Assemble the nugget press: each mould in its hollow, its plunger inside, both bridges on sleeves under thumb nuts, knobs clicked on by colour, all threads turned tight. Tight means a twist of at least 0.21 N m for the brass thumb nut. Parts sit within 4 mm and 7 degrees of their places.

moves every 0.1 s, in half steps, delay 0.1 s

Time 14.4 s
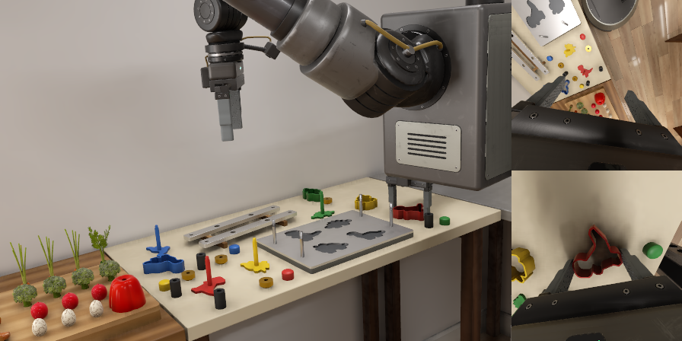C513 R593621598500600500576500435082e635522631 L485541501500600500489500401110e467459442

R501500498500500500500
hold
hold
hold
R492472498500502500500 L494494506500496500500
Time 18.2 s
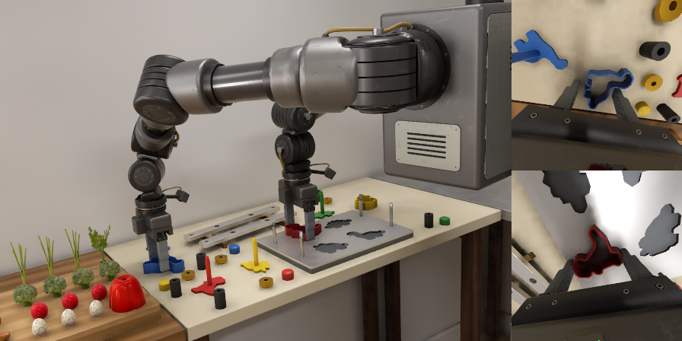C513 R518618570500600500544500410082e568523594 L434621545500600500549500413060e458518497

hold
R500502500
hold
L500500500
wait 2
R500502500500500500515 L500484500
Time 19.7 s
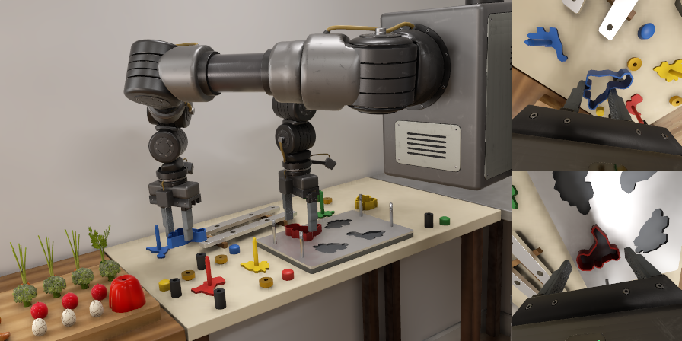C513 R519611571500600500548500412097e569519595 L450605547500600500590500456042e455510492

R545468550500462500500e539462547 L627476518501422498500e513486524
R561470569500458500500 L630478520499422497500e523470544
R575472585500456500500 L633480519498422499500e532470559
R589476597500456500500 L635484520498422499500e535484563
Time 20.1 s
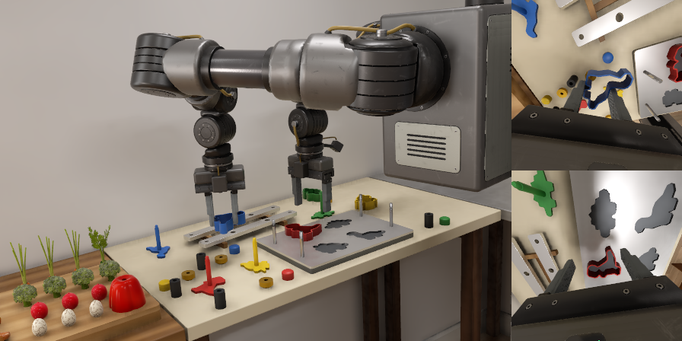C513 R529605583499600500571501430083e577510605 L477600550500600501599500511042e458507496

R594480603498456499500 L633488519498420499500e544484571
R595490606499456497500 L630496520501420498500e552494576
R593502605501456498500 L631504518501420498500e562492579
R587518596500458500500 L628512516498422499500e568504581
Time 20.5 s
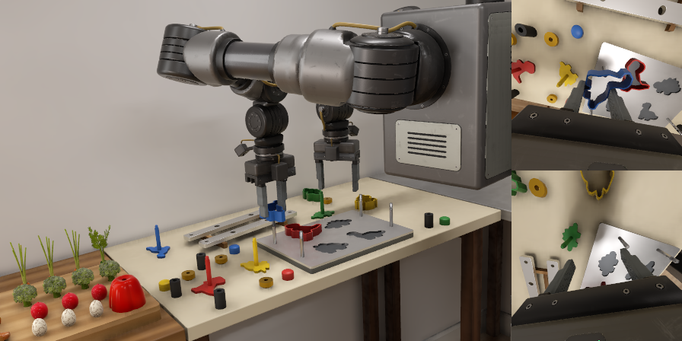C513 R549601605500600500590500457083e598503619 L505599554500600500577500564042e467504511

R580534588500458500500 L628520516498422499500e575524580
R568542573500456500500 L629526519500422500500
R552546557500456500500 L627532518501422498500e593532574
R533538538502464501500 L618532517501422498500e595520567
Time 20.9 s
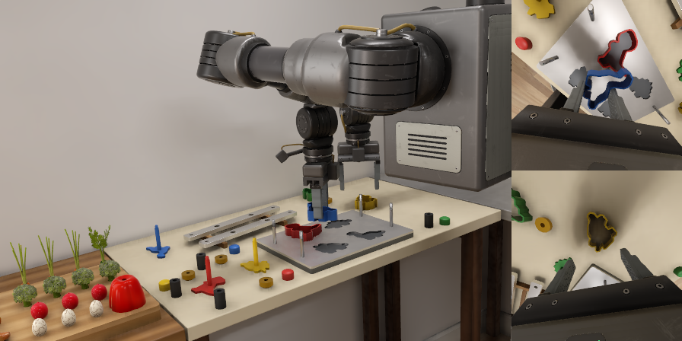C513 R566609622500600499599500487083e615504627 L533603558500600500530501595042e484508529

R520530521502474501500e515522507 L610532515500422500500
R508516510e511520504 L589532511500422500500
L569532509501424498500
R500498500501500498500 L545528506501438498500
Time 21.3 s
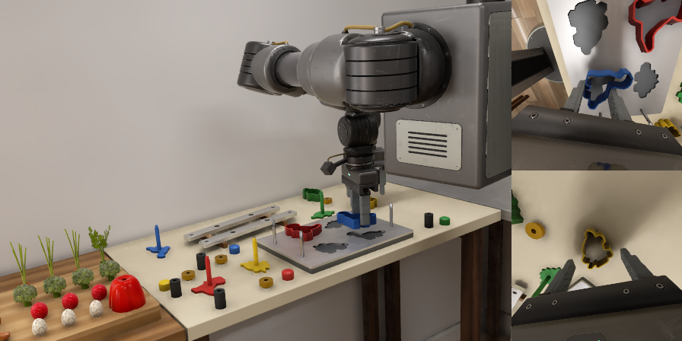C513 R570615627499600500600501503083e619509629 L555611561500600500473500596042e503515541

R498496499 L526522504500456500500
L513514501500476500500
hold
R500500500
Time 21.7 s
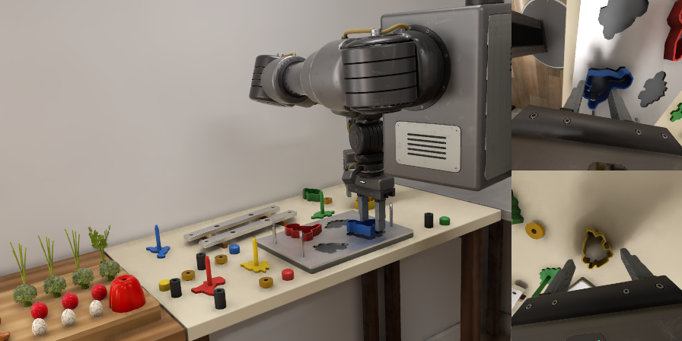C513 R570614627500600500600500503083e619509629 L560615562500600500447500585042e508522543

hold
hold
hold
hold
L500500500502498501500
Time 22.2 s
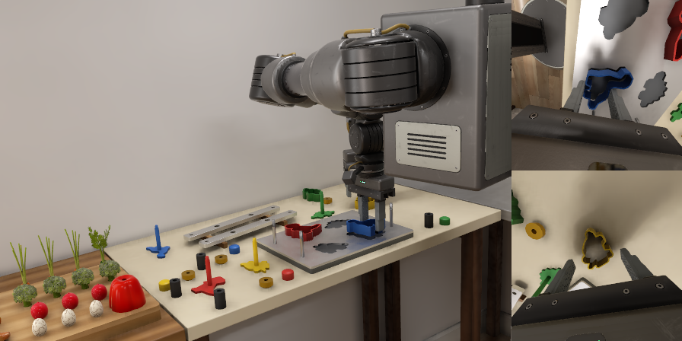C513 R570614627500600500600500503083e619509629 L560615562500600500448500585042e508522543

hold
L500500500500500500500
hold
hold
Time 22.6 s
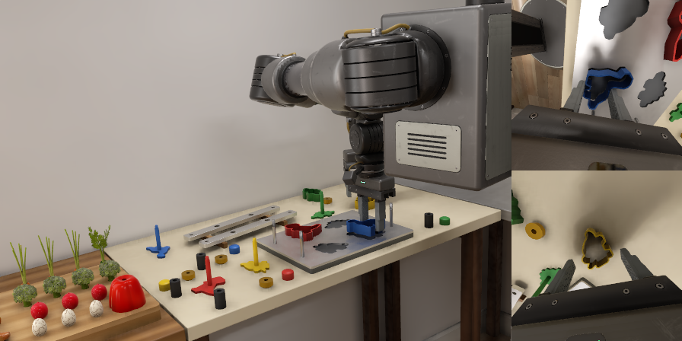C513 R570614627500600500600500503083e619509629 L560615562500600500447500585042e508522543

R500514500 L500504500
R500528500 L500510500
R500534500 L500514500
R501530498 L500516500
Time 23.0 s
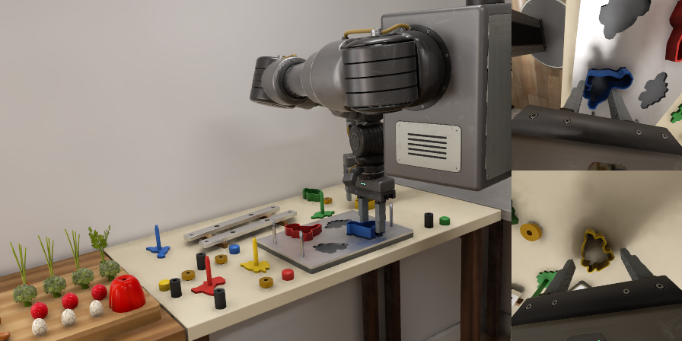C513 R570618627500600500600500503083e619511629 L560616562500600500447500585042e508523543

R501518498 L500512500
R500506500500500500477
L501502498
hold
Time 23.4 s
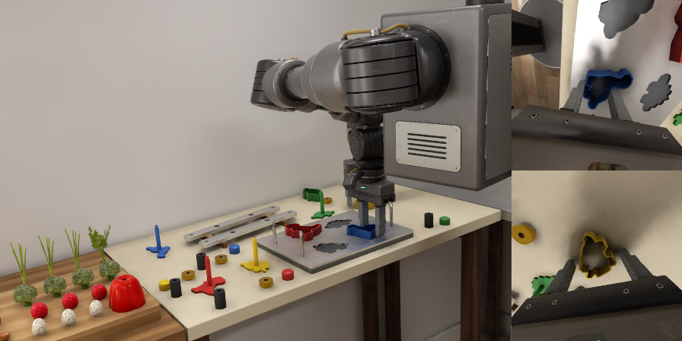C513 R570621627500600500600500503075e618514628 L560618562500600500447500585042e509524543

hold
L500502500
hold
R500498500500500500495
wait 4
R500486500 L500502500500500500513
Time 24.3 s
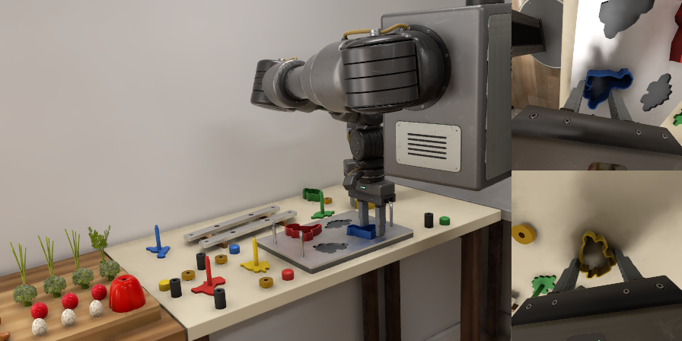C513 R570621627500600500600500503064e618514628 L560618562500600500447500585042e509525543

R500472496
R505464475
R511466455 L500496500
R515478444 L499478497
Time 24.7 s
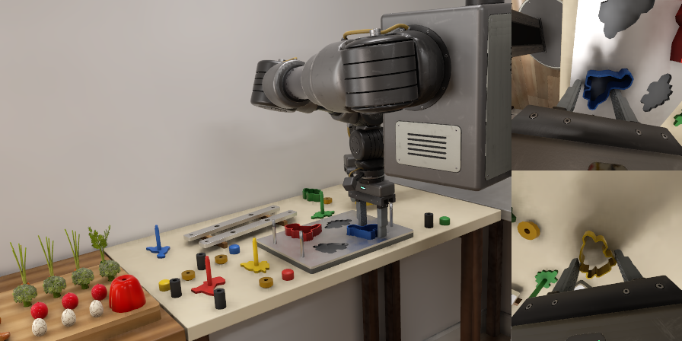C513 R570616625500600500600500503064e619511629 L560618562500600500447500585055e509525543

R513492447 L496460500
R509498466 L475460506500502500500
L450472514
L419488522500504500500e448476478
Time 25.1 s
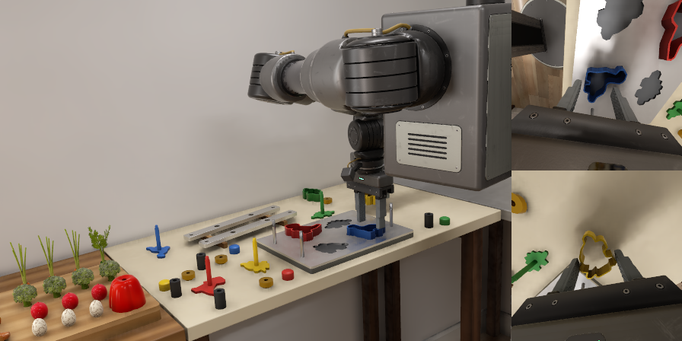C513 R573613614500600500600500503064e620509629 L558612563500600500448500585055e506520542

L402498527500504500500
R498500499 L411504524500504500500
L437506516
L467504508
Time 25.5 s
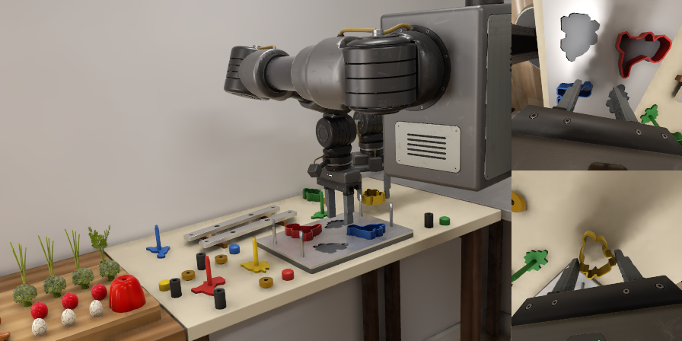C513 R573614614500600500600500503064e620509629 L540611568500600500450500587055e495516537

L489500503
hold
hold
B500500501
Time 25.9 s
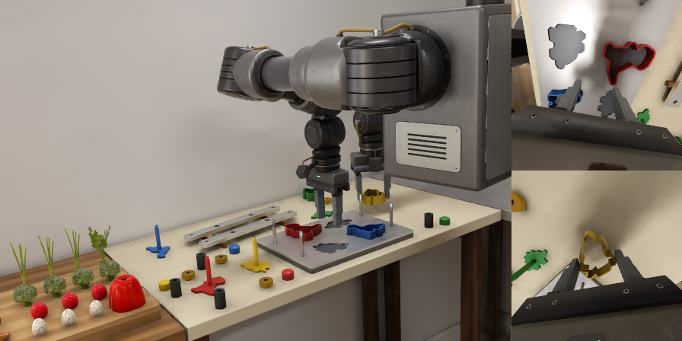C513 R573614614500600500600500503064e620509629 L536611569500600500450500587055e492516535

B500500511
B500500528
R497500498 B500500543
B500500545
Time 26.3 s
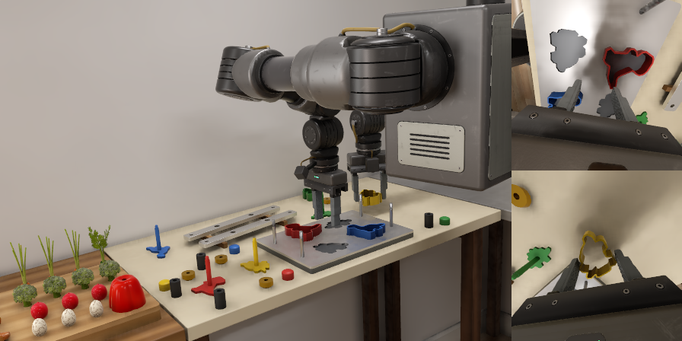C513 R568614613500600500600500506064e615509629 L533611566500600500447500585055e491516531

B500500534
B500500515
R507500504
L507500504
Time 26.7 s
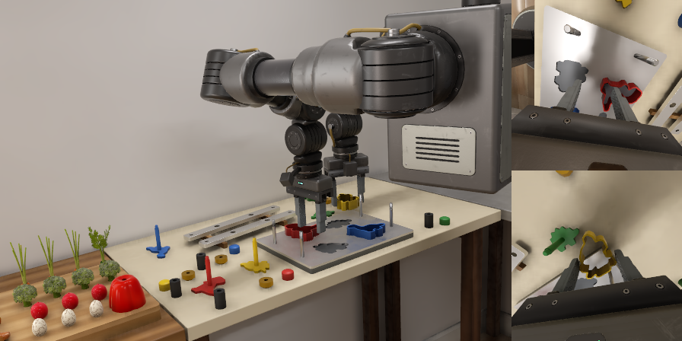C513 R554614608501600500599499517064e599509630 L524611558500600500439500579055e486516519

hold
hold
hold
hold
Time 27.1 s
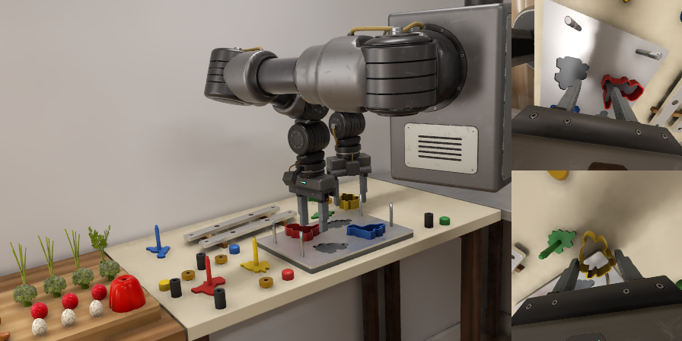C513 R555614609500600500599500516064e601509630 L525611559500600500439500579055e486517520

hold
hold
hold
hold
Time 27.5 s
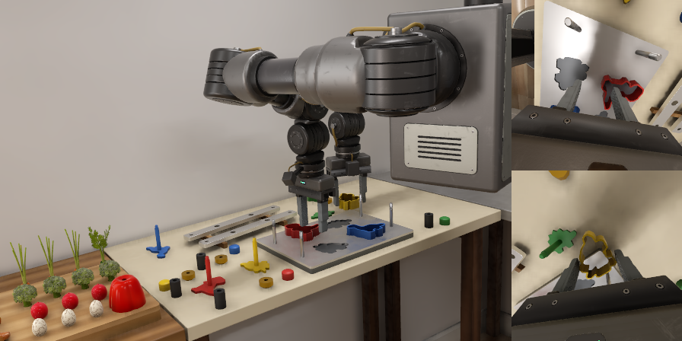C513 R555614609500600500599500516064e601509630 L525611559500600500439500579055e486517520

R498476499 L490488501
R501450498500502500500 L477476503500502500500
R498436492500512500500 L457468505
R495440481500524500500 L438468507500504500500
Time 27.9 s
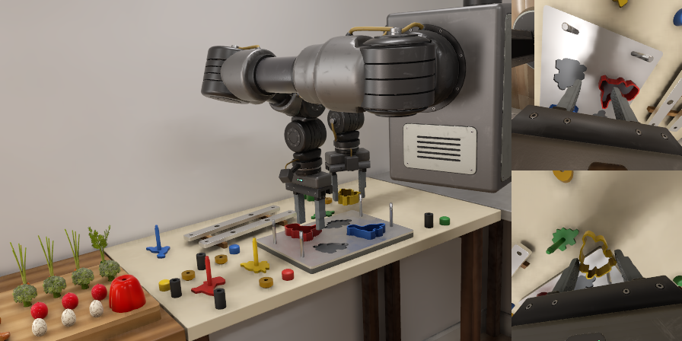C513 R555609609500600500599500516064e602506630 L523609559500600500440500580055e485515519

R487452464500540500500 L411470512500504500500
R479470445499552497500 L389472515500504500500
R472490427499556497500e442494472 L371480516500504500500
R466508409500556500500 L363490518500504500500
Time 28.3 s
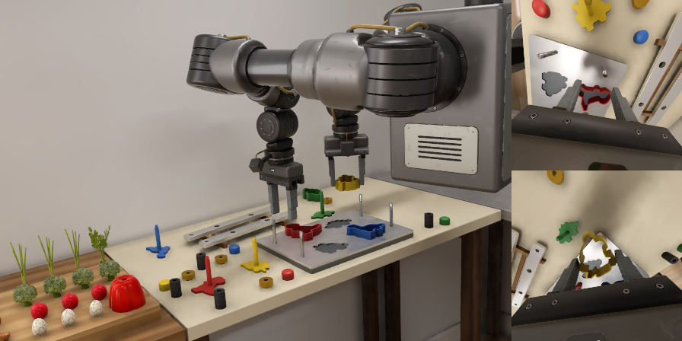C513 R553598602500600500599500488064e599500628 L505602562500600500442500581055e479509513

R462518396500556500500 L360498519e489490487
R460526388500558500500 L360502519502504501500
R460530385500558500500 L369502520
R458530384499558502500 L383506516499504502500
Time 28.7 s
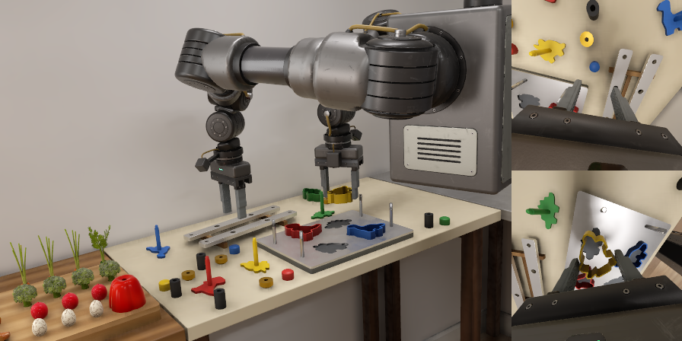C513 R545602580500600500586500449064e581504619 L475601566501600500444500583055e476508509

R460530392499558502500 L403508514499504502500
R465532402500558500500e428536429 L425508513501504503500
R471530420498558499500 L451508508
R477528437499554502500 L472506504500502500500
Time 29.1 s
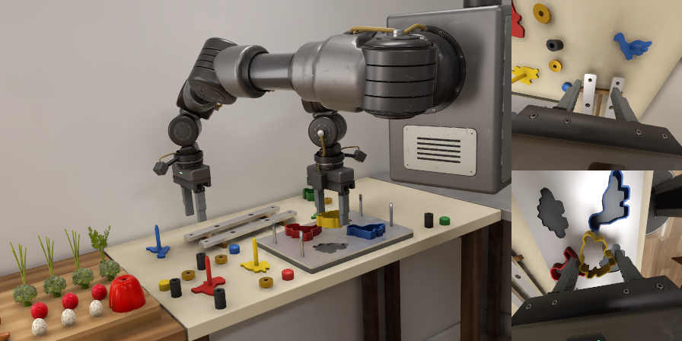C513 R536609557500600500557500418064e564513604 L453602569501600500446500584055e483514516

R485528456499546502500 L488504504500502500500
R491524476500532500500
R497514489500518500500
hold
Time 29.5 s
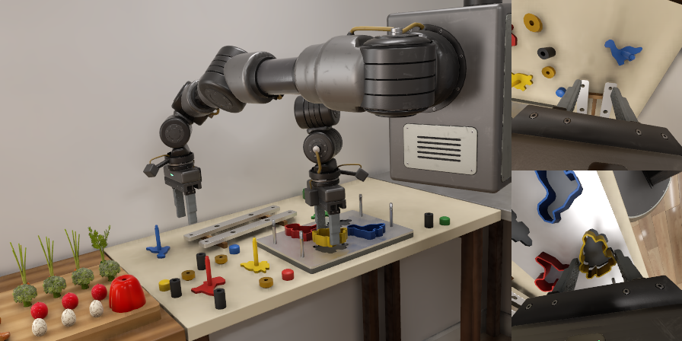C513 R532614547500600500526500404064e558521596 L449603570501600500447500585055e486517519

hold
hold
hold
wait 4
R499506502
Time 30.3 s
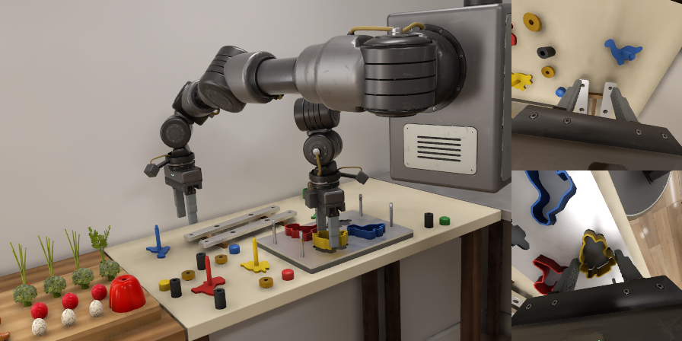C513 R532615547500600500524500403064e558521596 L450603570500600500447500585055e486517519

R499512502
R500516500
R500516500
R500510500
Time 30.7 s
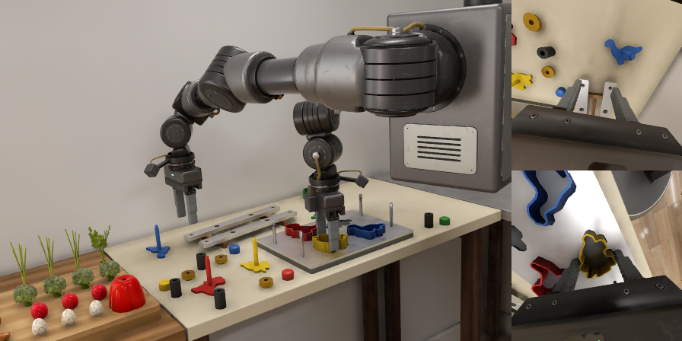C513 R532618547500600500524500403064e558523595 L450603570500600500447500585055e486517519

R500506500
hold
hold
R500504500500500500513
hold
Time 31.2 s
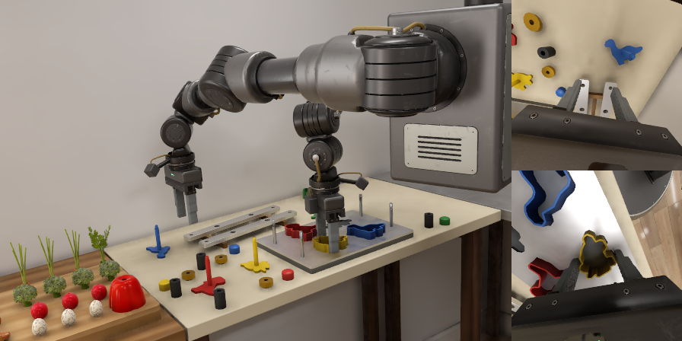C513 R532618547500600500524500403064e558524595 L450603570500600500447500585055e486517519

hold
hold
R499494497
R501478498
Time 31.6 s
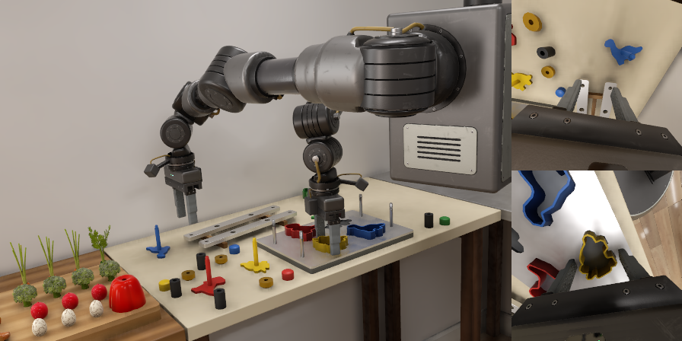C513 R532619547500600500524500403077e558524595 L450603570500600500447500585055e486517519

R501460503500502500496
R500456519500508500500e509460517
R502462536500514500500e513448524
R502468559500524500500e527448537
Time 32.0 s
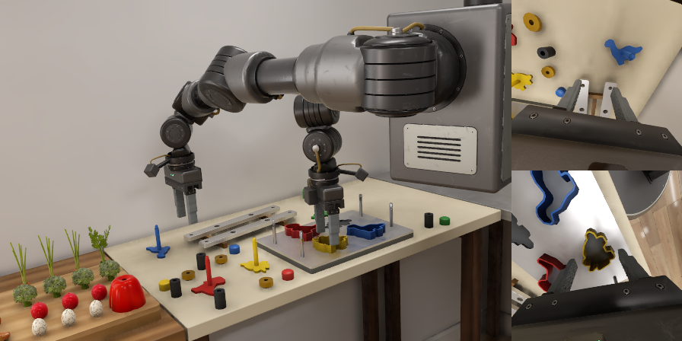C513 R532612548500600500522500402073e558519597 L450603570500600500447500585055e486517519

R504476579500530500500e540464550
R504480603500534500500e555474563
R503484619500534500500
R506486627500534500500 L500500500
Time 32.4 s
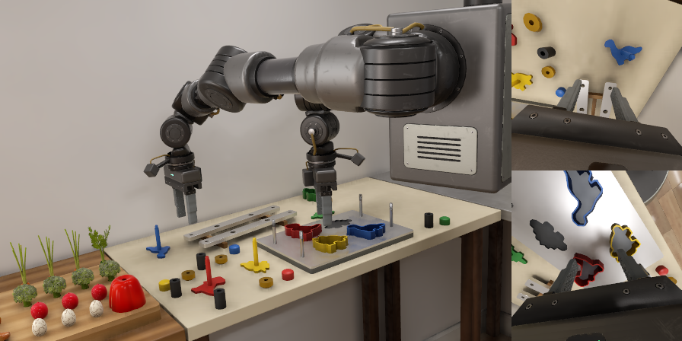C513 R532606565500600500501500400073e567510607 L449603570500600500447500585055e486517519

R504486629500534500500
R504488626500534500500
R503490628500536500500
R504496626500534500500e545494529
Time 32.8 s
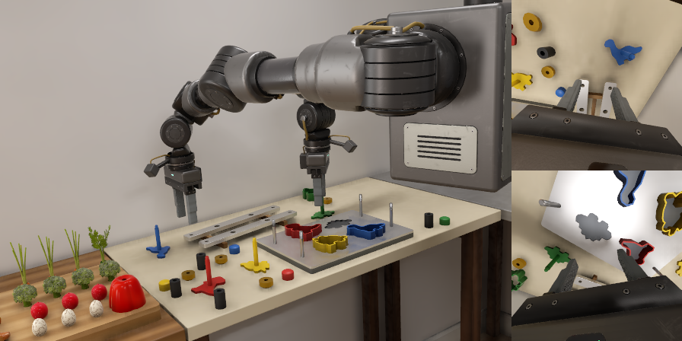C513 R533604592500600500476499403073e581508619 L449603570500600500447500585055e486517519

R504504626500534500500
R504512626503534499500
R506520627503534499500
R503526628502534501500
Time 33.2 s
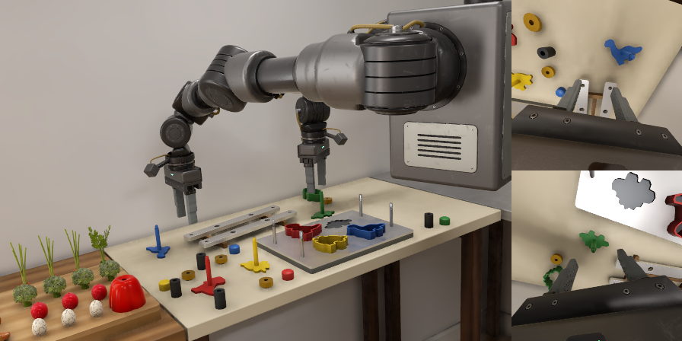C513 R534604619500600499452499412073e589509625 L450603570500600500447500585055e486517520

R502528625500534500500
R503528607500534500500
R502528590502532501500
R500526566503526499500
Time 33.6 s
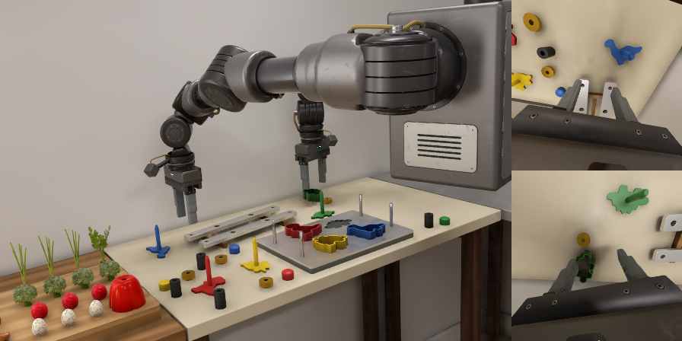C513 R536610646500600499431499428073e587516624 L449603570500600500447500585055e486517520

R499522544503520499500
R497512521
R498504508
hold
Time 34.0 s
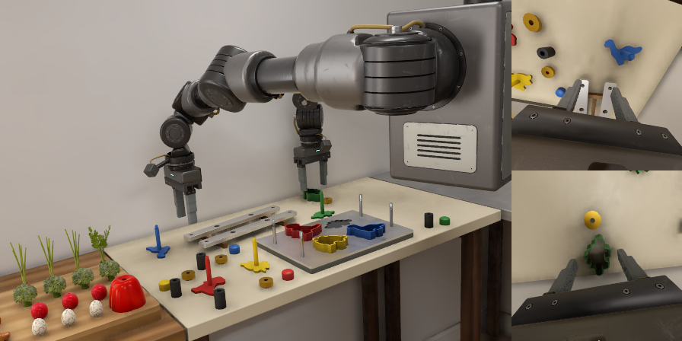C513 R536614656500600499421500439073e581523619 L449603570500600500447500585055e486517520

hold
R499500497
hold
hold
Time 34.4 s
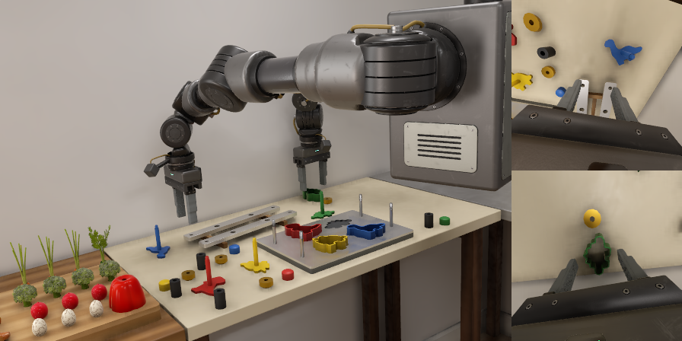C513 R536614656500600500421500439073e580523618 L450603570500600500447500585055e486517520

hold
R501514498
R501528498
R499534497
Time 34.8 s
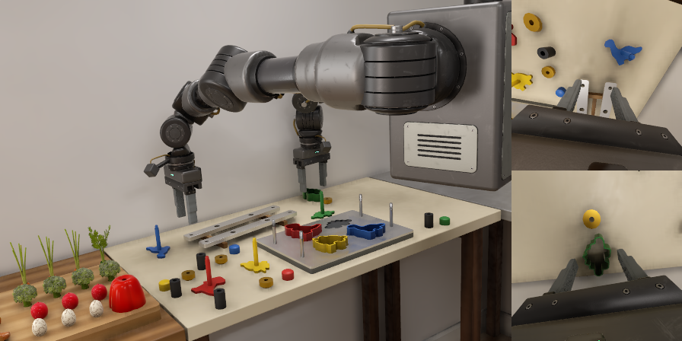C513 R536616656500600500421500439073e580524618 L450603570500600500447500585055e486517520

R497528498500500500477
R499516497
R501504498
hold
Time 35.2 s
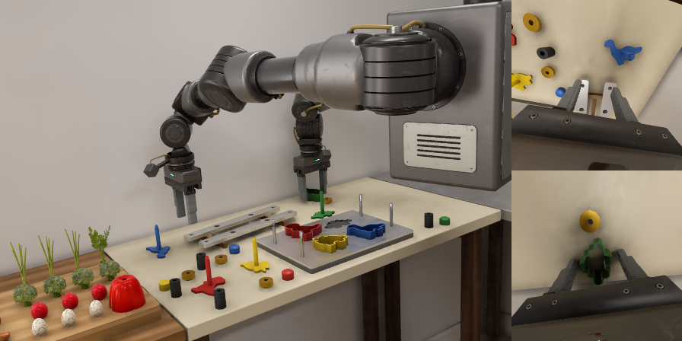C513 R536621656500600500421500439066e578529616 L449603570500600500447500585055e486517520

hold
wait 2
R500500500500500500495
hold
hold
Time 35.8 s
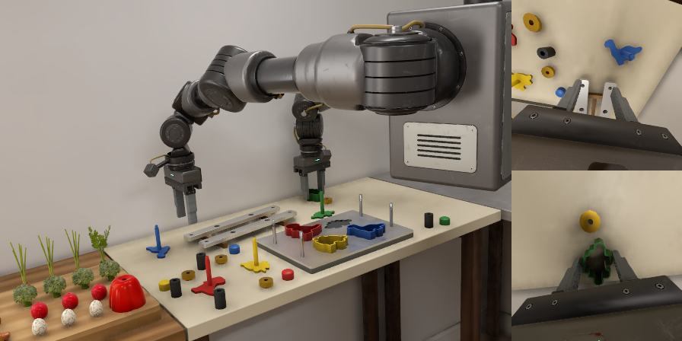C513 R536621656500600500421500439054e578529616 L449603570500600500447500585055e486517520

R500482500 L503502476500502500500
R499466497500498500500 L507502450500506500500
R496462476500488500500 L510496422500510500500
R492470451500472500500 L513494405500512500500e414478388
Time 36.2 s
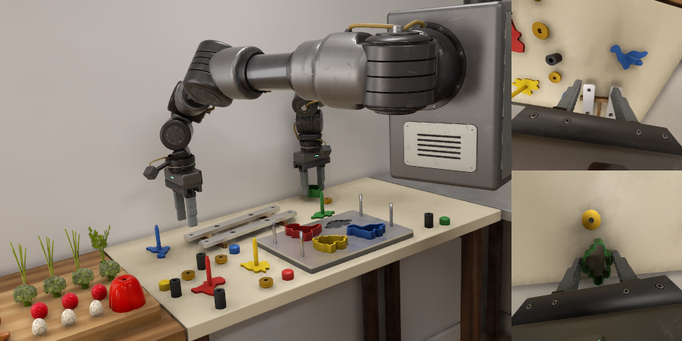C513 R536617656500600500422500437054e580526618 L450604563500600500450500587055e479514513

R488482427500454500500 L513494417500510500500e432486403
R485494412499442502500e521468515 L510498441501508498500
R486502422499448502500 L507500469
R493506442498462499500
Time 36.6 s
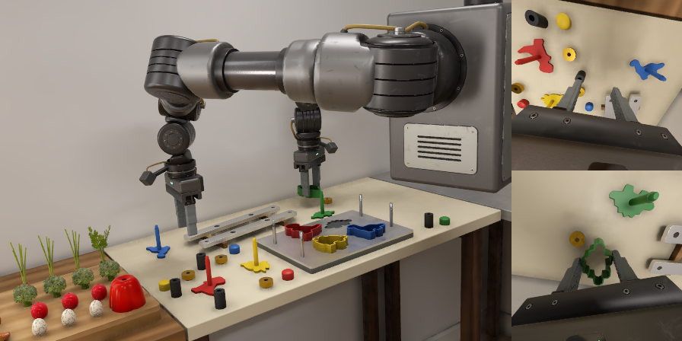C513 R533614639499600500448500414054e585519622 L452603547500600501456499590055e464509493

R496506467498480499500
hold
hold
hold
B500500495
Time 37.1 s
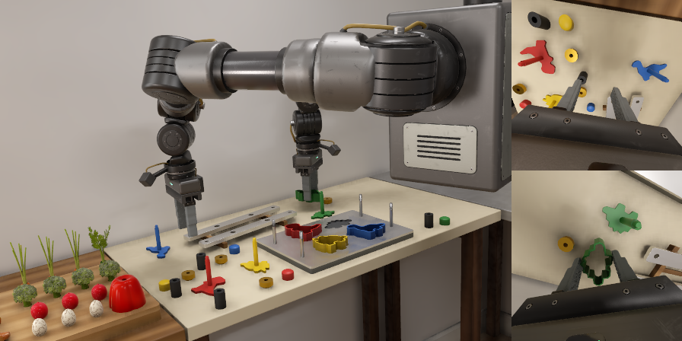C513 R532615634500600500460500409054e585517622 L453603547500600500456500590055e464509492

B500500482
R502500501 B500500464
L504498505 B500500449
R507500504 L506498506 B500500440
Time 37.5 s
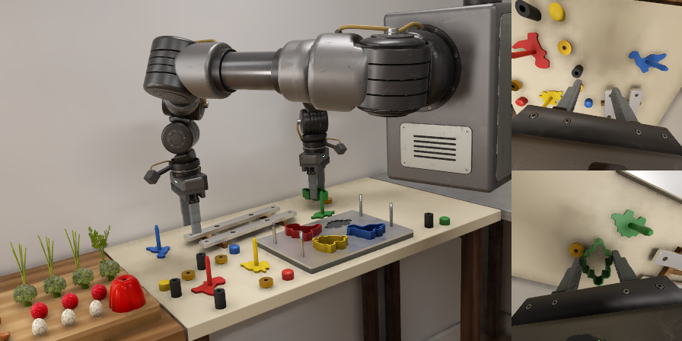C513 R539614637500600500455500411054e593517623 L456603554501600501461500592055e464509499

L505498503499502502500 B500500440
B500500447
B500500462
R495498497 B500500480
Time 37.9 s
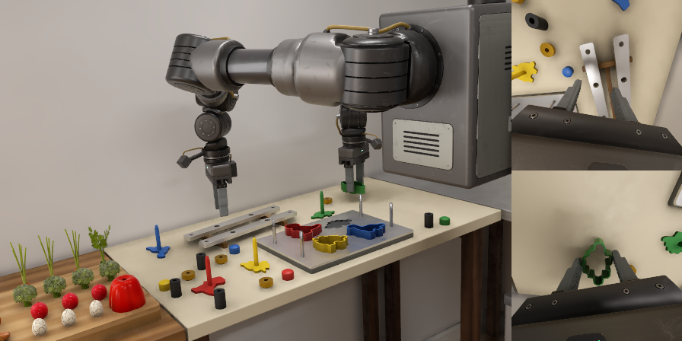C513 R569615647499600499439499420054e618517623 L472603581500600500478500598055e470509524

L495502497
R495500497 L495502497500498500500
hold
hold
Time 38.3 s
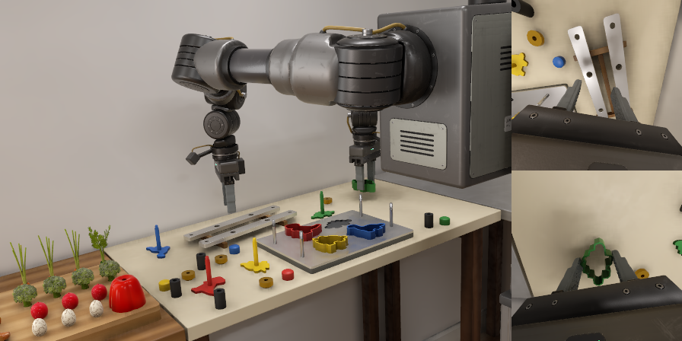C513 R574615647500600500437500423054e623517622 L475603585500600500481500598055e471509529

hold
R498490492500488500500 L501498491500502500500
R491478480500474500500 L496500479500504500473
R482470464500460500500 L492500458500508500500
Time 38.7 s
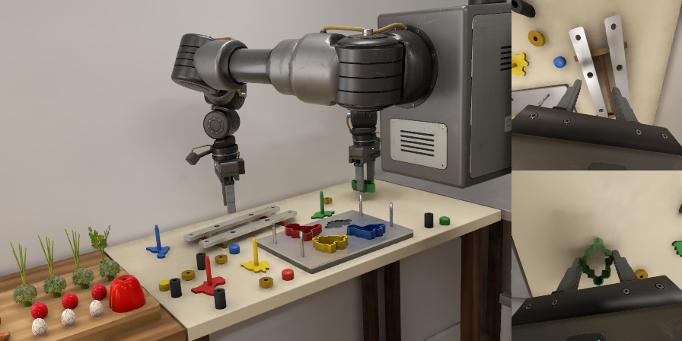C513 R574614647500600500439499420054e623517622 L475603584500600500481500598055e471509528

R475466448500448500500 L492498439500510500500
R466466428500444500500 L489498417500512500500
R457466412500444500500 L487498401500512500500
R451466396500442500500e459462483 L484498383500510500500
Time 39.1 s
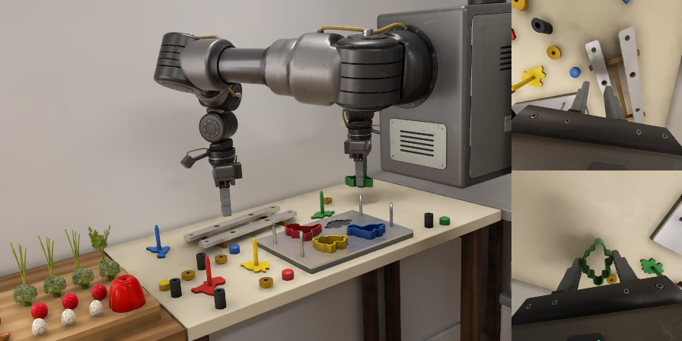C513 R569607636500600500470500404054e621510622 L473603572499600500488500599028e462508518

R448466389500442500500e449460476 L484498376500510500500
R446468384498442499500 L483500369498512499500
R447472386498444499500 L484500371498512499500
R452480394500444500500 L485498381500510500500e471494389
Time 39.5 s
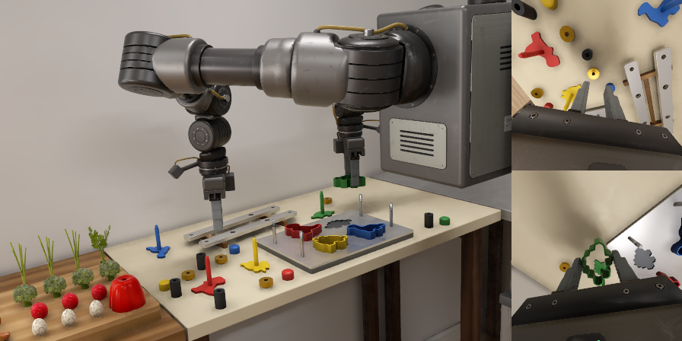C513 R557600613500600500513500401054e611502617 L469603546499600500497500600028e451506495

R456492406500444500500 L487498394500510500500
R465518423497444501500 L490498412498512499500
R472544439497444501500e449520469 L493500430498512499500
R481564461500456500500 L495500455498508499500
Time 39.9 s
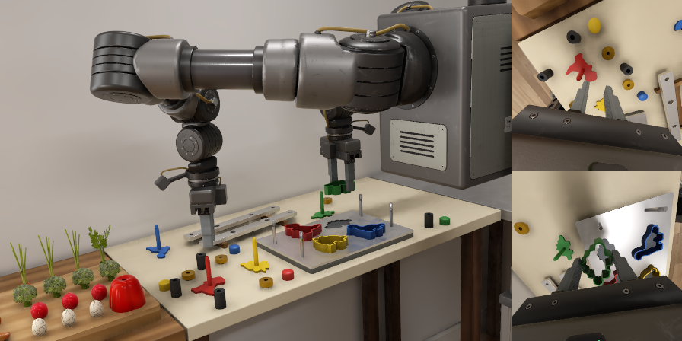C513 R548599593500600500553500415054e599501610 L466602523499600500505500600028e446506473

R488570477500468500500 L497500475498506499500
R495558490499484502500 L500500488
R499538497
R502518501502500501500
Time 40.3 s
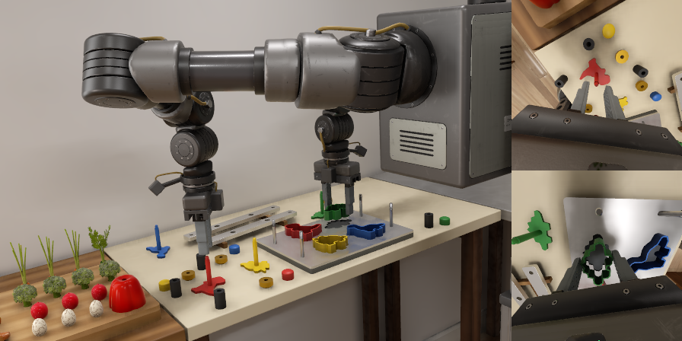C513 R544613587501600499573499431054e592509606 L465602516500600500510500600028e445507466

R502504501 L500500500
R500498500500500500500
hold
hold
